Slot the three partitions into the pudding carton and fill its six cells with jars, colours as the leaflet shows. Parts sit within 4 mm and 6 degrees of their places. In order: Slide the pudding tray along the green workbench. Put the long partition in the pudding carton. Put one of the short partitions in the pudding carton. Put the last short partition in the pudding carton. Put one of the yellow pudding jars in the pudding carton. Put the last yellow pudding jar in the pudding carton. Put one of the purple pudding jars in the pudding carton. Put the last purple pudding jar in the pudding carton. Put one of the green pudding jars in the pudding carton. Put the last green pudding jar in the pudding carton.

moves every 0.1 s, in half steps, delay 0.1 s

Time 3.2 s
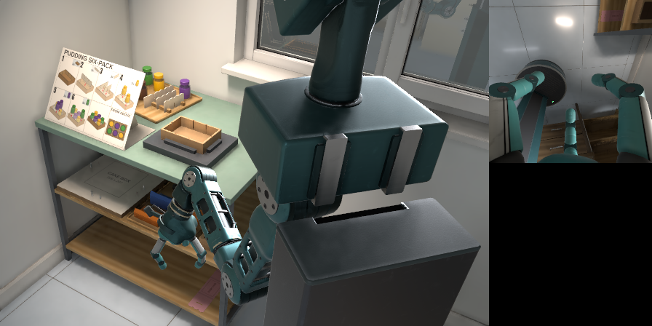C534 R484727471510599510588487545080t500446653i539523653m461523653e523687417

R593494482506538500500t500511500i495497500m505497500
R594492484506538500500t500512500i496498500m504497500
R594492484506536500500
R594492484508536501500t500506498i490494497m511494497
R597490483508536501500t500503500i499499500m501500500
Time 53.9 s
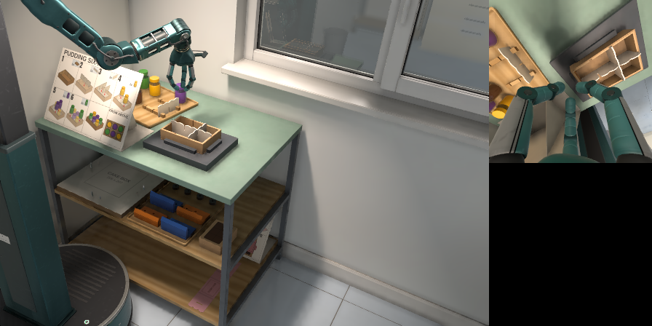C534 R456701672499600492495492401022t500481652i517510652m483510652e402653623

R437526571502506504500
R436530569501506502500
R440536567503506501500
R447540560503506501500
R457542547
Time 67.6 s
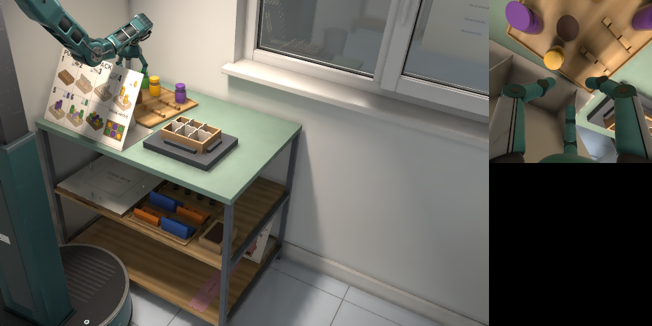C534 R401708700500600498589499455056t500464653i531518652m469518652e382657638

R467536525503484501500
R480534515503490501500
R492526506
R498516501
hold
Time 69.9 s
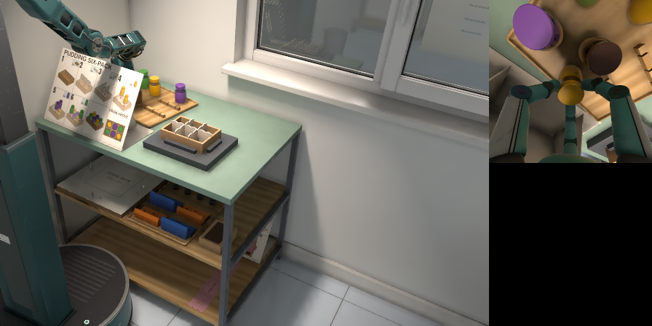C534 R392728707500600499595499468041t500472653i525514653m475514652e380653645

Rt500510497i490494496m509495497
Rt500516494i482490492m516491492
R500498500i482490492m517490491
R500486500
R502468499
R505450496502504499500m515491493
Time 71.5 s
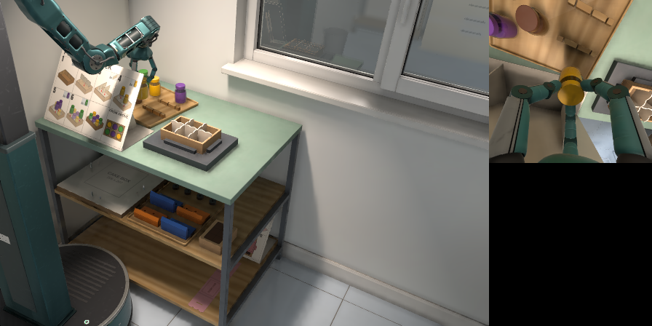C534 R416705689499600499568500427036t500474652i523514652m477513652e385661628

R566490461499536498500
R564490462499536498500
R563488460500536500500
R561486459502538499500
R559484455499538498500
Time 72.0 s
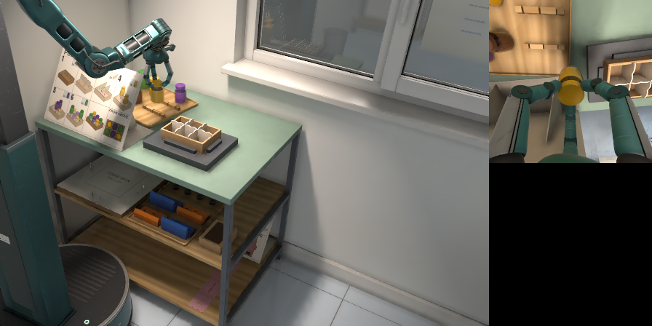C534 R434702678499600499539500408036t500474652i523514652m477513652e391661622

R556484452499536498500
R554482453499536498500
R552480449499536498500
R551478447499536498500
R551478446499538498500
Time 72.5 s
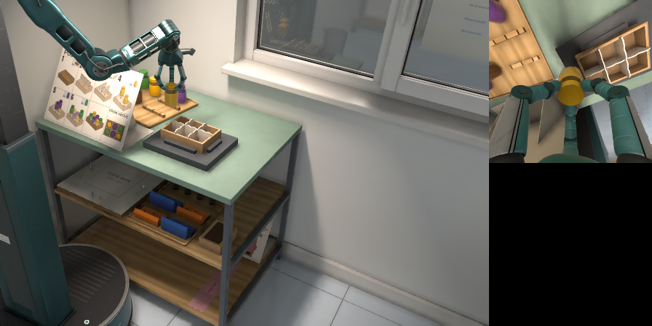C534 R449698664500600499504499400036t500474652i523514652m477513652e395661617

R548476445502538499500
R547476443500536500500
R545476442499536498500
R545476442499536498500
R545478442500536500500i477485488m522487488
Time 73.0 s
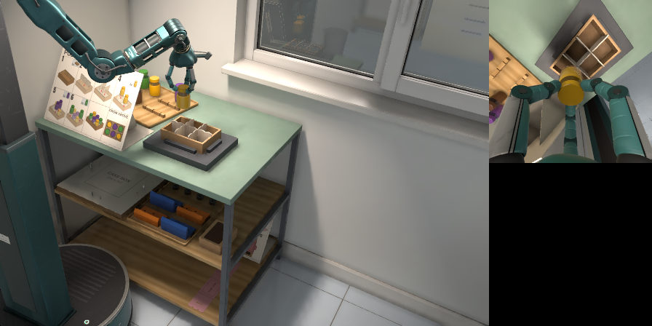C534 R463691649500600500469500405036t500474652i523514652m477513652e400659611

R545482442500536500500i477485488
R543488442499536498500i477485488
R538498451499532498500i477485488
R532508458500528500500i477485488
R527522467500522500500i477485488
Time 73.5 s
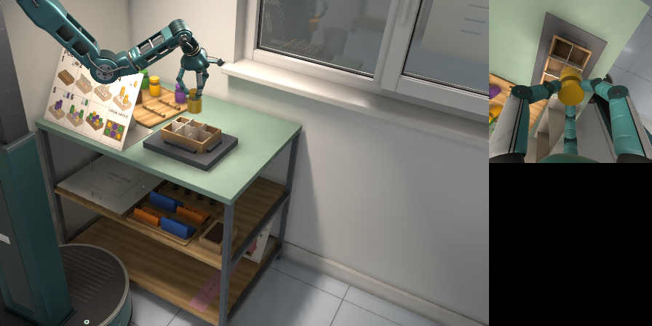C534 R474688633500600500439500421036t500474652i523514652m477513652e405657605

R520532476499516498500i477485488
R510530487i477485488
R502520495500502500500i477485488
R499508498i477485488
Ri477485488
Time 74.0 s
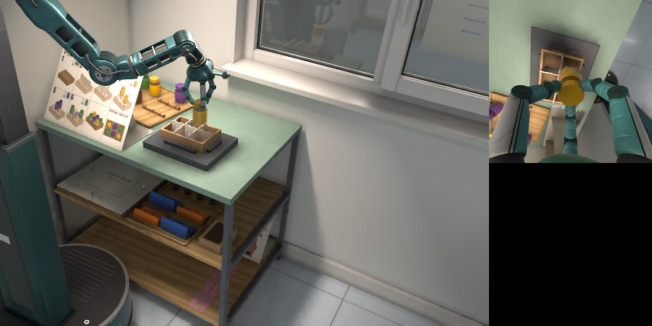C534 R479695628500600500430500429036t500474652i523514652m477513652e405658603

R500498500499500498500i477485488
Ri477485488
Ri477485488
Ri477485488
Ri477485488
Ri477485488
Ri477485488
Ri477485488
R498502501i477485488
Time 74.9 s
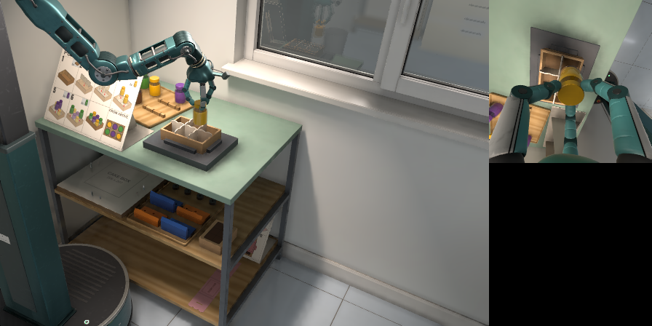C534 R479695628501600500430500429036t500474652i523514652m477513652e404658603

R498512501i477485488
R499526503i477485488
R499540503i477485488
R498548501i477485488
R498544501i477485488
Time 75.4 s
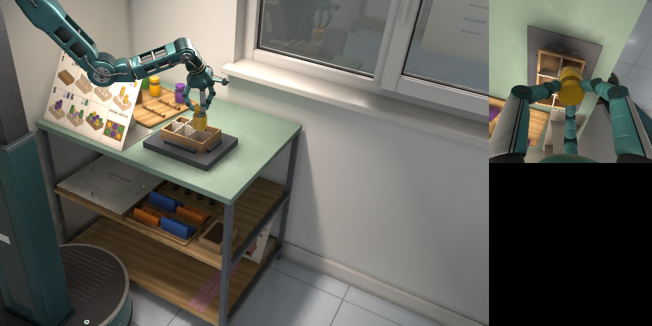C534 R479703628501600500430500429036t500474652i523514652m477513652e403659603

R500536500i477485488
R500536500i477485488
R499540498i477484488
R499544498i477484488
R500542500500502500500i477484488
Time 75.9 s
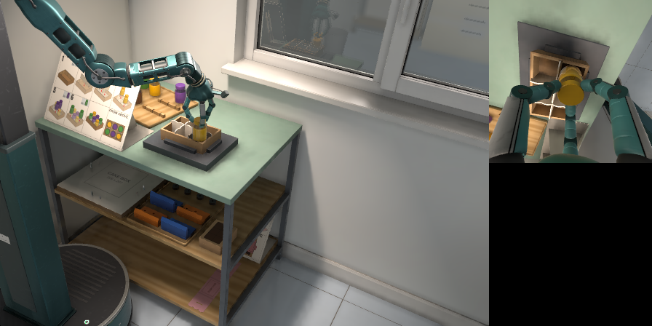C534 R479714628501600500430500429036t500474652i523514652m477513652e402660603

R500532500i477484488
R500520500i477484488
R498510501i477484487
Ri478484487
Ri478484488
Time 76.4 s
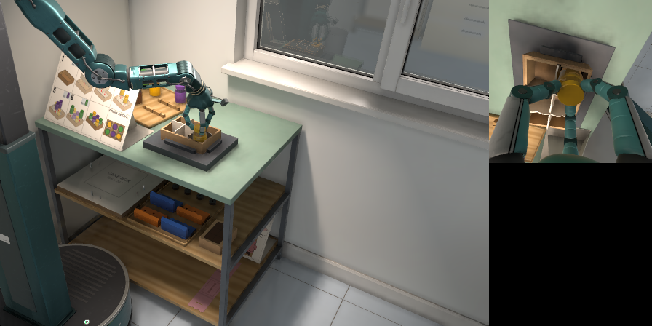C534 R479721628501600500429500429036t500474652i523513652m477513652e401660603

Ri478484488
Ri478484488
Ri478484488
Rt500515494i483488491m517490491
Rt500505499i494496498m506496498
R500500500t500499500i501500500m499500500
R500498500t500499500
Rt500499500i501501500m499501500
R500496500t500498500i501501500m498501500
R500492500t500494500i505503500m495503500
R500486500t500494499m495503500
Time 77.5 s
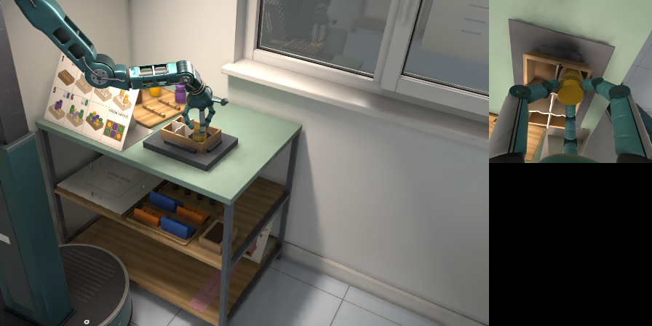C534 R479720628500600500429500429043t500470653i526515652m474515652e401660603

R500476500t500498500i501501500m499501500
R498460505500498500500t500497500i503502500m497501500
R493444514
R481440537502494499500
R468446557502492499500
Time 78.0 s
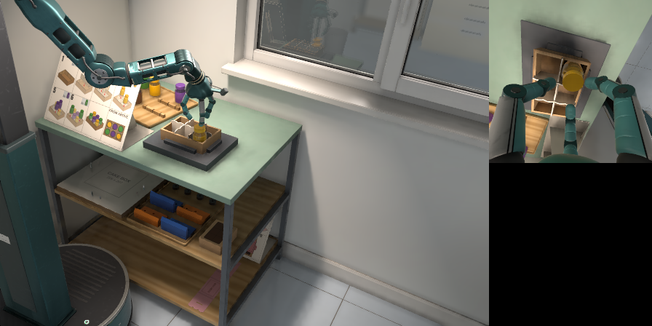C534 R478710630501600500430501429055t500464653i531518653m469518652e401660603

R457454577503490501500
R453462588503486501500
R451470593502486499500
R451474593502486499500
R451474593502486499500
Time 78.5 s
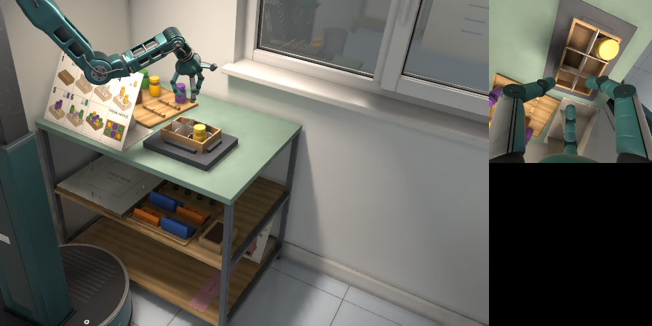C534 R466699653502600502439503421056t500464653i532518653m469518652e397661611

R449474594502486499500
R448478596504486500500
R450478596504486500500
R450478596504486498500
R449480594502486499500
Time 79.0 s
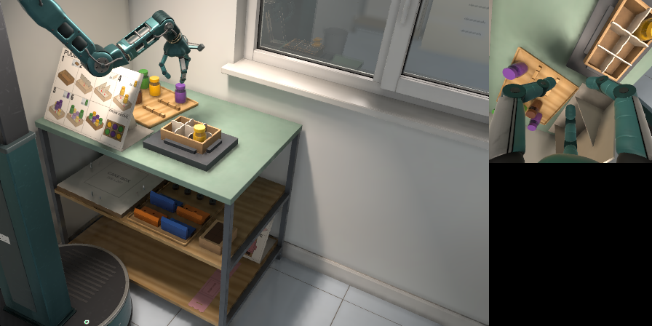C534 R452692679502600505450505414056t500464653i532518653m469518652e393660622

R449480594502486499500
R450480596504486498500
R450480596504486498500
R449482594504488498500
R449484594504488498500
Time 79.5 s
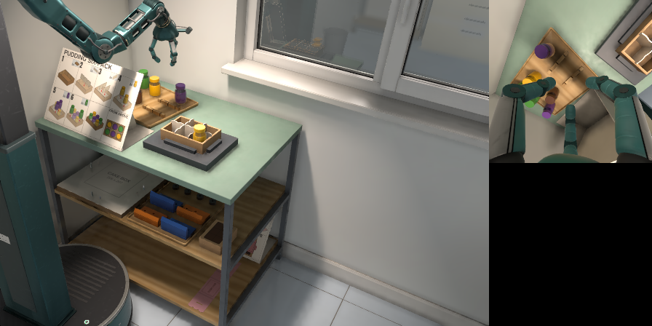C534 R438687706503600507462507408056t500464653i532518653m469518652e390654636

R447486595504486498500
R448488596503486497500
R449492594503486497500
R453500588504486498500
R460510578504488498500
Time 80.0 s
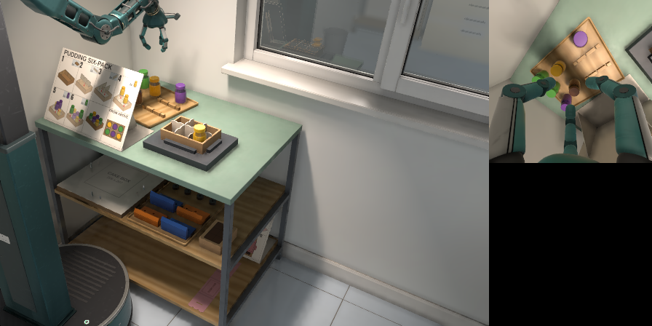C534 R424684732504600509474510404056t500464653i532518653m469518652e387643651

R469522559504492498500
R478530540504496498500
R488528523502498499500
R495520509
hold
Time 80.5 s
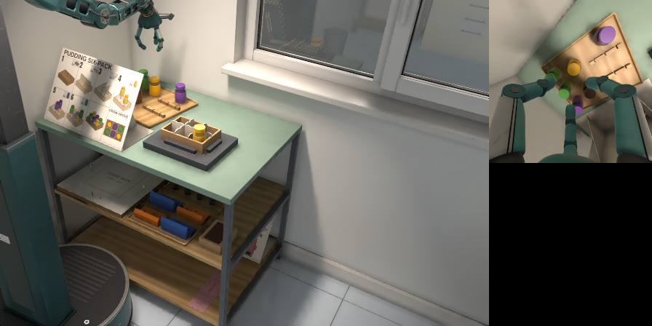C534 R417690744504599510480511403056t500464653i532518653m469518652e384633661

hold
R502500499
hold
R500502500
R500508500e500508500
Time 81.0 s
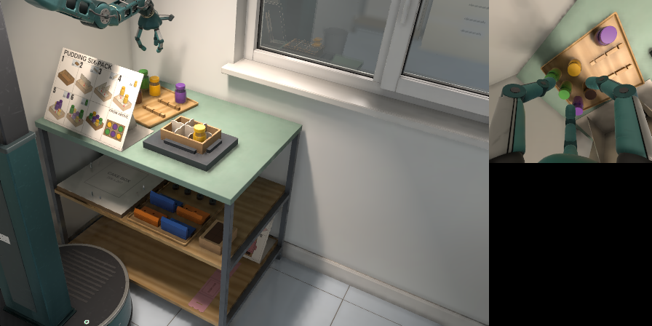C534 R417691744504599511480512403056t500464653i532518653m469518652e384633661

R500522500e500522500
R500536500e500536500
R500546500e500542500
R500552500e500540500
R500548500e500538500
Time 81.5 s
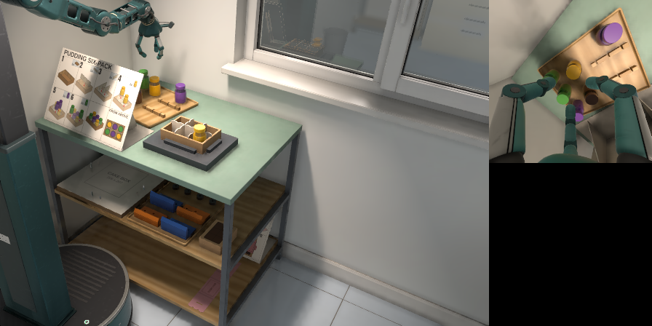C534 R417700744504599511480512403056t500464653i532518653m469518652e384640661

R500540500e500538500
R500534500e500540500
R500536500e500540500
R500540500e500540500
R500540500e500540500
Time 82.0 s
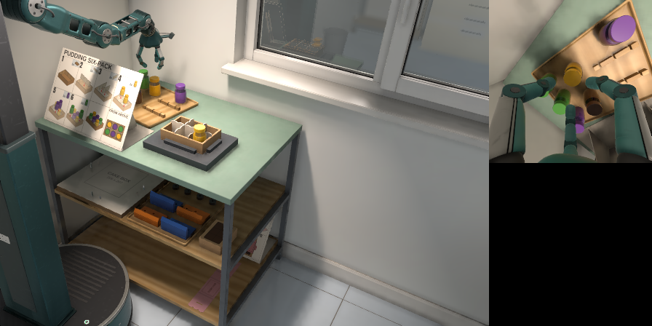C534 R417711744504599511480512403056t500464653i532518653m469518652e384650661

R500532500e500542500
R500520500e500536500
Re500516500
hold
hold
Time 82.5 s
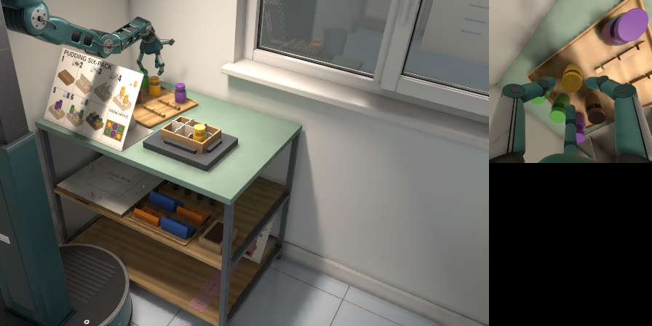C534 R417717744504599511480512403056t500464653i532518653m469518652e384660661

hold
hold
R500514500
R500530500
R498540501
R498544501t500503500i497499500m502499500
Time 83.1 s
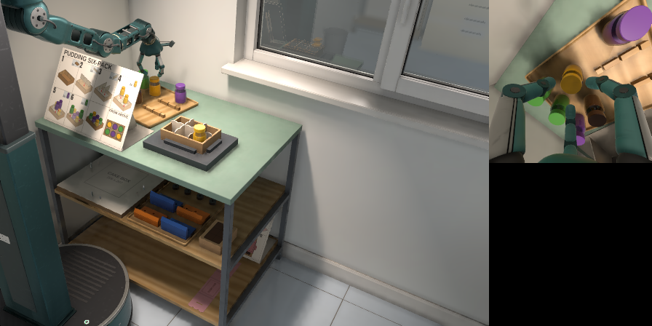C534 R417720744504599511480511403056t500464653i532518653m469518652e384659661

R501536502t500505500i496497500m504498500
R501522502t500505500
R502512499t500505500i496497500m504498500
Rt500505500i496497500m504498500
Rt500505500i496497500m504498500
